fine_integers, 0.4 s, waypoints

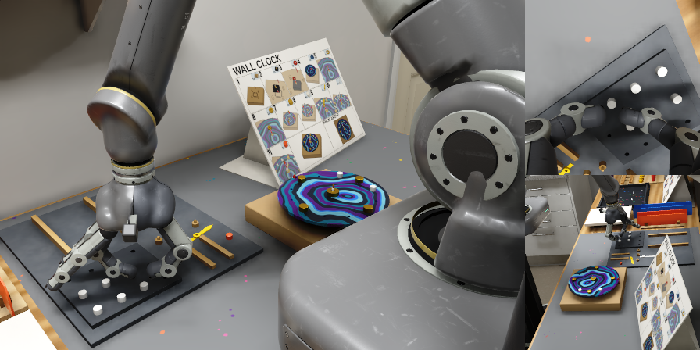R 504 149 45, 3 4 -100, 54 84 5, 14, tips 0 -20 158, 30 125 157, 0 17 160, -30 121 160. Base. Camera -107 379 529, 71 -55 -44, -62 -79 -1
50360,14947,4497,8772,30012,752,1386,0,-1971,15792,3034,12482,15667,0,1745,16022,-3034,12117,16015,0,0,0

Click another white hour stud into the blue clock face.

50497,14993,2669,8769,29999,765,1392,0,-1921,15825,3034,12488,15660,0,1672,16008,-3034,12547,15592,2,-6,1
